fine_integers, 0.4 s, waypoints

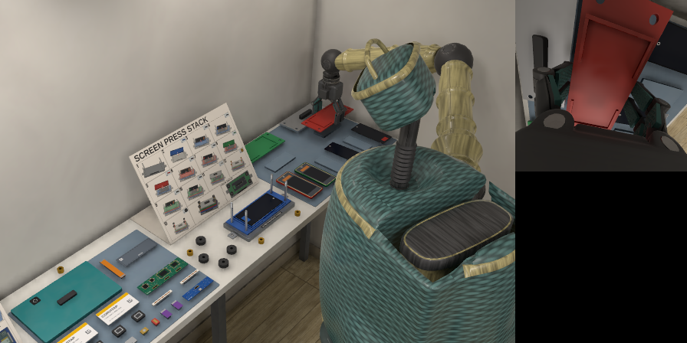R 878 -459 69, 0 0 -100, -95 -30 0, 91. Base. Camera -717 855 1306, 68 -43 -59, -52 -85 1
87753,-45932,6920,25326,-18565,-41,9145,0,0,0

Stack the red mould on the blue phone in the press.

83542,-38883,10389,25309,-18540,-93,8035,2,0,3
